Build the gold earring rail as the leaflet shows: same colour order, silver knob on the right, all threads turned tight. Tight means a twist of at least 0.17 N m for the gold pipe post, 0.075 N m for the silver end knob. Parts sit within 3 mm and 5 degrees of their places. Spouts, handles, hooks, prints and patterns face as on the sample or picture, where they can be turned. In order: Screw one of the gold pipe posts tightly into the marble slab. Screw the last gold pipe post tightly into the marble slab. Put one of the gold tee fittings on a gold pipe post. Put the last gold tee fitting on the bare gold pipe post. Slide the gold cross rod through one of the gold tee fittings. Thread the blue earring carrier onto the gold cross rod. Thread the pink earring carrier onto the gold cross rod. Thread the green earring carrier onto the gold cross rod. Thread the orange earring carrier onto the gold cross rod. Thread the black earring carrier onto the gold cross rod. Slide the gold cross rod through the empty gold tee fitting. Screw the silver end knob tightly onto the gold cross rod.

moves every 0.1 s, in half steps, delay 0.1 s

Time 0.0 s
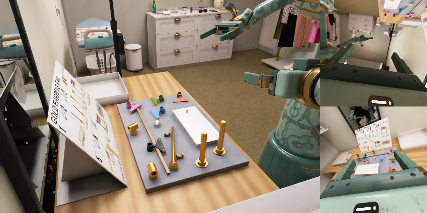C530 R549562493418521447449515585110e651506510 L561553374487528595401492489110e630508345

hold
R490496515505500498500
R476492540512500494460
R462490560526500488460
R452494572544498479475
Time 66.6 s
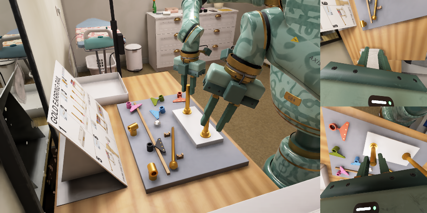C530 R525603452500600499573500432026e539524519 L527577360466594500593534485027e593551311

R502500501500608500500
R503500499500610500500
R503500499500608500495
R503500499500608500500
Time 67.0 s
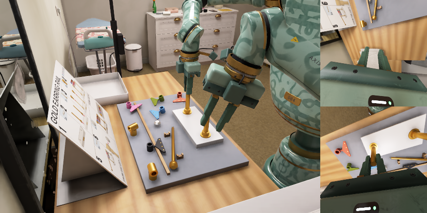C530 R525603452500600500513500401016e540527520 L527577361466594500593534485027e593551311

R503500499500608500500e503510504
R503500499500610500500
R503500499500610500500
R503500499500608500500
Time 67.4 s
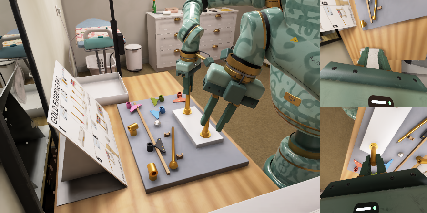C530 R525603453500600500438500421016e541530521 L527577361466594500593534485027e593551311

R501500498500608500500
R501500498500608500500
R502500496500610500500
R502500496500610500500
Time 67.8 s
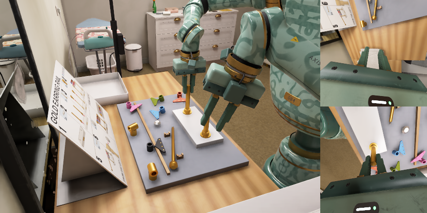C530 R525603453500600500402500479016e542533521 L527577361466594500593534485027e593551311

R501500498500608500500
R501500498500608500500
R501500498500608500500
R501500498500608500500
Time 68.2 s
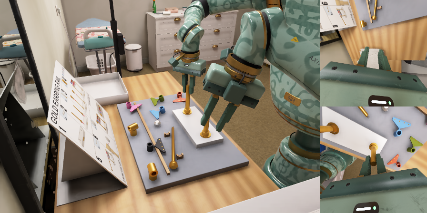C530 R525603453500600500422500563016e544537522 L527577360466594500593534485027e593551311

R499500497500608500500
R499500497500608500500
R499500497500608500500
R501500498500608500500
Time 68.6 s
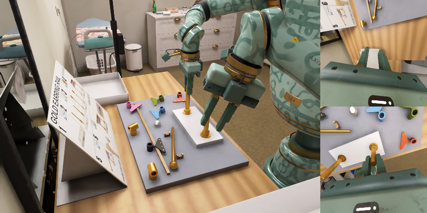C530 R525603453500600500490500600016e545541522 L527577361466594500593534485027e593551311

R500500500500610500500
R500500500500610500500
R500500500500610500500
R500500500500608500500
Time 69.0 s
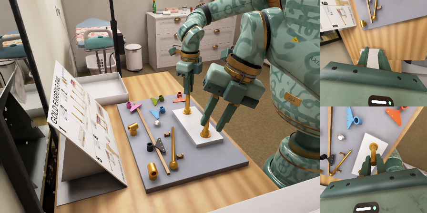C530 R525603452500600499564501577016e547546522 L527577360466594500593534485027e593551311

R500500500500608500500e506516496
R500500500500608500500
R502500501500610500500
R502500501500610500500
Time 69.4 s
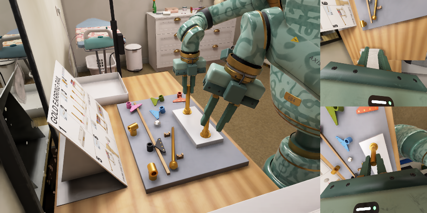C530 R525603452500600499600500509016e548550521 L527577360466594500593534485027e593551311

R502502501501608498500
R503502499500600500500
R503502499500564500500
R503500499498524499500
